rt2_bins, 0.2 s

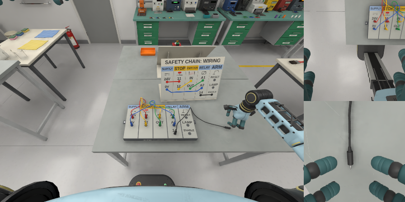R 436 -463 925, 0 0 -100, 97 -25 0, 37, tips 19 -27 111, 19 26 111, -19 26 111, -19 -26 111. L 468 270 1469, 0 0 -100, 0 -100 0, 112, tips 19 66 131, 19 -66 131, -19 -66 131, -19 66 131. Base. Head 0 53. Camera 128 -1 1525, 60 0 -80, 0 -100 0

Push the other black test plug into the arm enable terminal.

0 127 129 119 128 128 128 185 128 131 127 128 125 126 128 123 127 128 131 127 128 128 128 128 128 128 0 128 128 128 128 128 128 128 128 128 128 128 128 128 128 128 128 128
